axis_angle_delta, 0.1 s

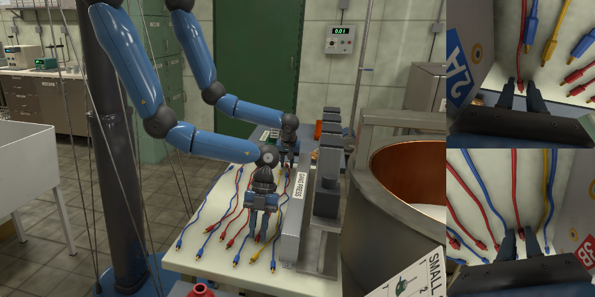R 495 -197 16, 1 -38 -93, 100 3 0, 22. L 503 323 16, -2 37 -93, -100 -7 0, 27. Base. Camera 646 -945 584, -30 88 -37, 95 32 0

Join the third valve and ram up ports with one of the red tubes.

right position: 0.0 0.1 -0.2; rotation: 0.66 0.54 0.52 0.2
left position: 0.0 0.0 -0.1; gripper: 2.7
base: 0.0 0.0 0.0
